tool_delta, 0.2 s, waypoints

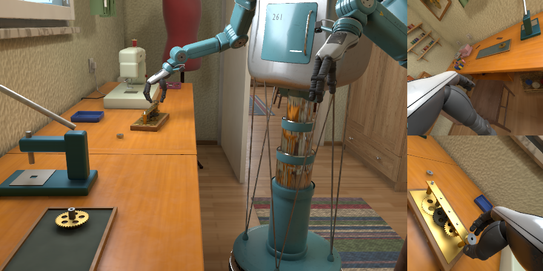R -206 326 1614, 0 100 0, -98 0 -19, 32, tips 15 23 125, 24 70 125, 7 71 125. L 281 143 835, 0 100 0, 60 0 80, 96, tips 15 12 123, 21 -106 124, 4 -106 125. Base. Camera 413, 1 29 96, 100 -2 0

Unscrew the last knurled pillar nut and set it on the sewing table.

R499501500500499549501t500500500i500500500m500500500 L500500500
